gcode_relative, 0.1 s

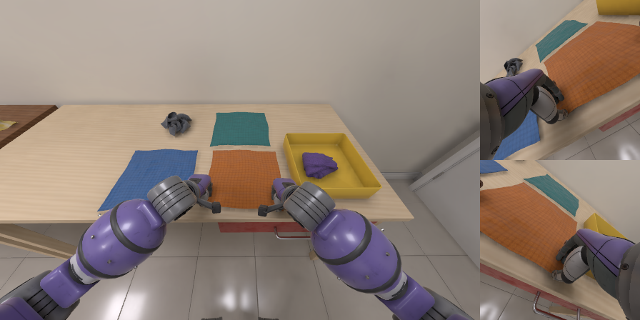R 415 -116 815, 0 1 -100, 100 -5 0, 24, tips 15 28 124, 21 66 125, 4 67 125, -13 65 122. L 429 110 815, 1 -1 -100, -100 5 -1, 20, tips 15 -29 123, 21 -64 125, 4 -65 125, -13 -62 121. Base. Head 0 48. Camera 171 0 1291, 67 0 -74, 0 -100 0

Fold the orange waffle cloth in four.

T1 G91 G1 X0.4 Y-0.5 Z-0.1 A0.0 B0.0 C0.0 S5.2
T1 M100 (thumb) 0.1 2.8 -0.5
T1 M100 (index) 0.0 -1.9 -0.1
T1 M100 (middle) 0.0 -1.0 -0.2
T1 M100 (ring) 0.0 -1.0 0.0
T2 G91 G1 X0.0 Y0.0 Z0.0 A0.0 B0.0 C0.0 S15.9
T2 M100 (thumb) 0.4 -4.1 -0.5
T2 M100 (index) 0.0 2.7 -0.1
T2 M100 (middle) 0.0 1.5 -0.1
T2 M100 (ring) 0.0 2.8 0.0
